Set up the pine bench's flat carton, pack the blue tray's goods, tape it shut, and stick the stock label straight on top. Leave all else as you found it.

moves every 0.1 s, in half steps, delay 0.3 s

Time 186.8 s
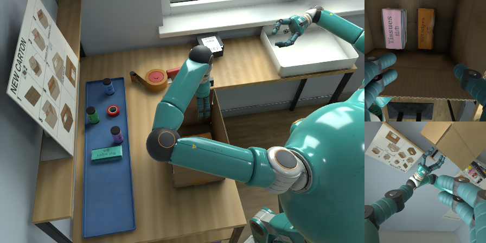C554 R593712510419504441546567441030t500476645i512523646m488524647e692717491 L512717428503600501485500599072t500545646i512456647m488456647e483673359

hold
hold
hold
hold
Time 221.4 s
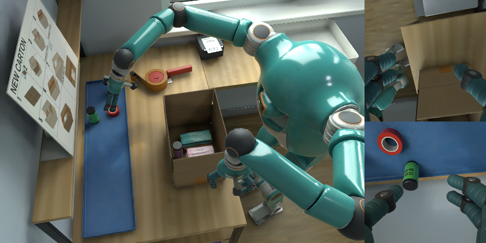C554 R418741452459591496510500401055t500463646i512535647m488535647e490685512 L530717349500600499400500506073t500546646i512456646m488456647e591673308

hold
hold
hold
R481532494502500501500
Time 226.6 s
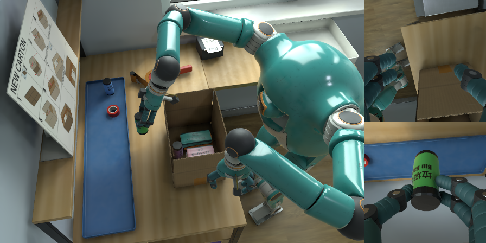C554 R462708405458591495513500401025t500479646i512521647m488521647e491668483 L530717349500600499400500506073t500546646i512456646m488456647e591673308

R603492475e516478463
R597494477e519476460
R561496485
R519498495
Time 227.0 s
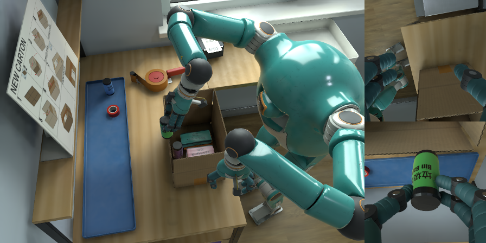C554 R488704397459591494514500401025t500479646i512521647m488521647e495662473 L530717349500600499400501506073t500546646i512456646m488456647e591673308

hold
hold
hold
hold
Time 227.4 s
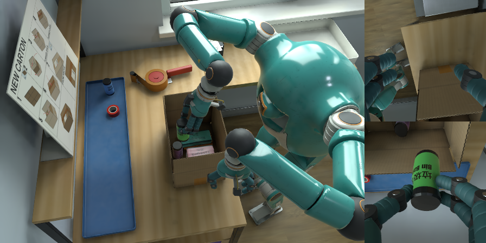C554 R496704395459591495514501401025t500479646i512521647m488521647e497660469 L530717349500600499400500506073t500546646i512456646m488456647e591673308

hold
hold
hold
hold
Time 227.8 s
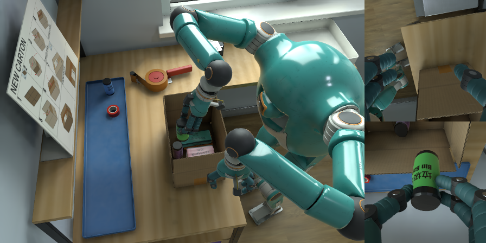C554 R495704395459591495514500401025t500479646i512521647m488521647e496660469 L530717349500600499400500506073t500546646i512456646m488456647e591673308

hold
hold
hold
hold
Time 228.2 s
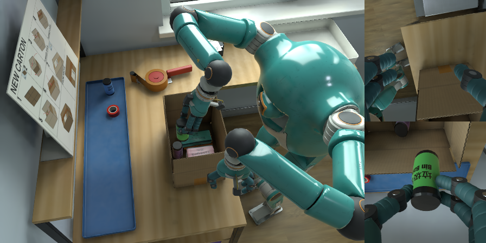C554 R495704396459591495514500401025t500479646i512521647m488521647e496660469 L530717349500600499400500506073t500546646i512456646m488456647e591673308

hold
hold
hold
hold
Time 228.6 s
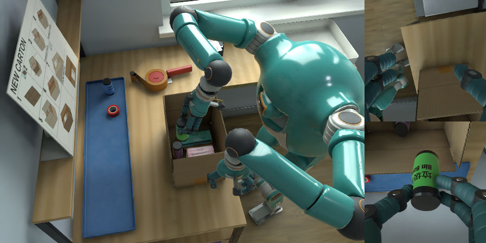C554 R495704396459591495514500401025t500479646i512521647m488521647e496660469 L530717349500600499400500506073t500546646i512456646m488456647e591673308

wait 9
R498544499
R496590500
R493610501
R494606499
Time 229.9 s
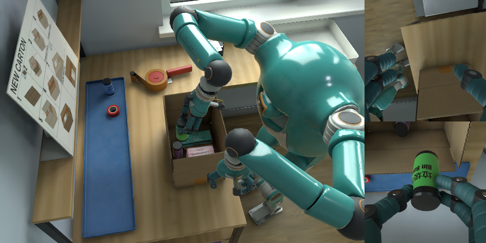C554 R495704395459591494514500401025t500479646i512521647m488521647e496662469 L530717349500600499400500506073t500546646i512456646m488456647e591673308

R496604500e485552494
R497604501e489546495
R496604500
R496604500
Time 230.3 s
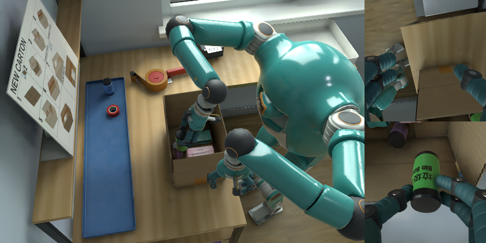C554 R494728395459591495514501401025t500479646i512521647m488521647e491674468 L530717349500600499400500506073t500546646i512456646m488456647e591673308

R495604502
R496592500
R497576501
R500556500
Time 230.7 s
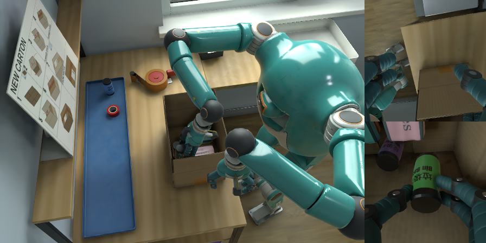C554 R493751395459591495514501401025t500479646i512521647m488521647e489686467 L530717349500600499400501506073t500546646i512456646m488456647e591672308

R500528500
R500508500
hold
hold
